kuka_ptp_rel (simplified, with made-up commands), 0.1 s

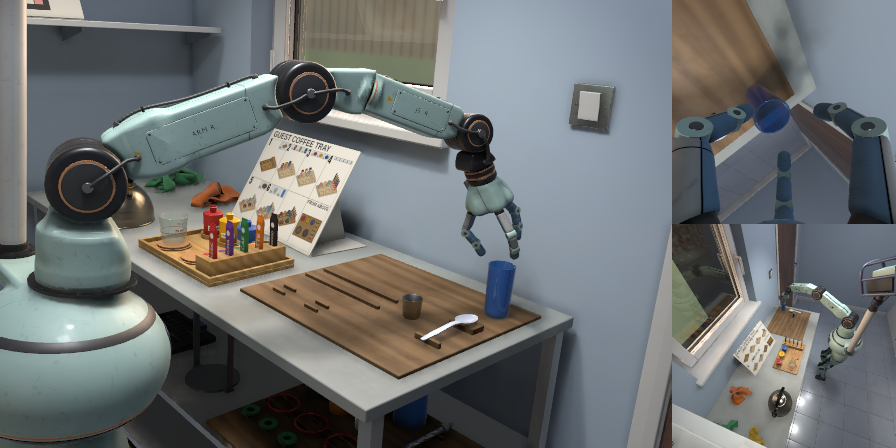R joints 20 58 46 -4 48 43, 731 -282 160, 36 -21 -91, 43 -83 36, 76, tips 0 -46 146, 40 23 146, -39 23 146. Torso joints 319. Base. Camera -398 -1020 560, 64 71 -28, 75 -66 5

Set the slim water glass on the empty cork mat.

PTP_REL {A1 0.04, A2 0.59, A3 0.52, A4 0.24, A5 -1.16, A6 -0.58}
GRIP(76.1)
